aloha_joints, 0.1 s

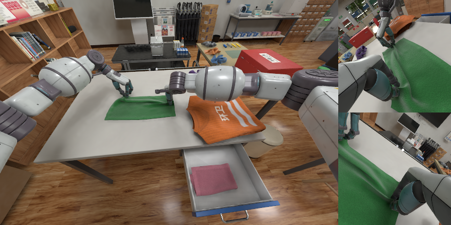R joints 109 39 -95 106 43 -68 75, 774 -64 828, 0 0 -100, 100 6 0, 0, tips 19 44 154, 25 65 155, 6 64 154. L joints 100 37 -68 62 107 -81 -75, 853 226 853, -1 0 -100, 8 100 0, 0, tips 21 -45 154, 30 -66 156, 5 -65 154. Torso joints 401. Base. Head -6 49. Camera 226 -8 1349, 66 -6 -75, -10 -100 0
[1.743, 0.645, -1.179, 1.085, 1.868, -1.410, -1.309, 0.00, 0.021, -0.045, 0.154, 0.030, -0.066, 0.156, 0.005, -0.065, 0.154, 1.909, 0.677, -1.661, 1.850, 0.742, -1.187, 1.314, 0.00, 0.019, 0.044, 0.154, 0.025, 0.065, 0.155, 0.006, 0.064, 0.154, 0.401, 0.000, 0.000, 0.000, -0.098, 0.851]

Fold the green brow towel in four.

[1.735, 0.633, -1.178, 1.090, 1.859, -1.396, -1.299, 0.00, 0.025, -0.077, 0.141, 0.029, -0.043, 0.146, 0.007, -0.056, 0.150, 1.907, 0.696, -1.659, 1.862, 0.738, -1.200, 1.318, 0.00, 0.024, 0.074, 0.142, 0.029, 0.044, 0.146, 0.007, 0.057, 0.150, 0.401, 0.000, 0.000, 0.000, -0.099, 0.852]
